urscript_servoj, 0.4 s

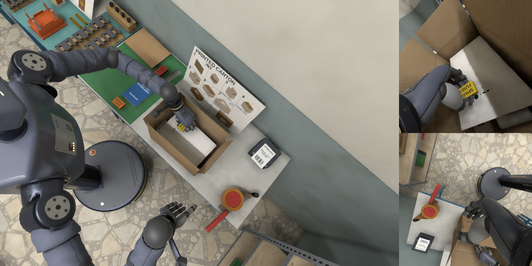R joints 41 78 -18 128 88 -98 -152, 448 -349 1172, 79 21 -57, -55 -15 -82, 42, tips 15 18 124, 21 75 125, 4 75 125, -12 76 122, -28 78 109. L joints 50 27 -60 94 58 -62 -4, 545 19 950, 1 -1 -100, -53 85 -2, 30, tips 16 -23 124, 21 -68 125, 4 -68 125, -12 -68 122, -28 -65 109. Torso joints 787. Base. Camera 402 -284 1969, 20 23 -95, 95 -29 13
servoj([0.7078, 1.3527, -0.3153, 2.2260, 1.5290, -1.7152, -2.6559]) # right
rq_move(144) # right
set_thumb([0.015, 0.018, 0.124]) # right
set_index([0.021, 0.075, 0.125]) # right
set_middle([0.004, 0.075, 0.125]) # right
set_ring([-0.012, 0.076, 0.122]) # right
set_little([-0.028, 0.078, 0.109]) # right
servoj([0.8800, 0.4711, -1.0529, 1.6388, 1.0099, -1.0779, -0.0642]) # left
rq_move(175) # left
set_thumb([0.016, -0.023, 0.124]) # left
set_index([0.021, -0.068, 0.125]) # left
set_middle([0.004, -0.068, 0.125]) # left
set_ring([-0.012, -0.068, 0.122]) # left
set_little([-0.028, -0.065, 0.109]) # left
set_torso([0.787])
set_base([0.000, 0.000, 0.0000])

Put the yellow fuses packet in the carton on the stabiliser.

set_middle([0.004, 0.074, 0.125]) # right
servoj([0.8830, 0.4733, -1.0506, 1.6454, 1.0113, -1.0827, -0.0600]) # left
rq_move(211) # left
set_thumb([0.016, -0.024, 0.124]) # left
set_base([0.000, 0.000, 0.0004])
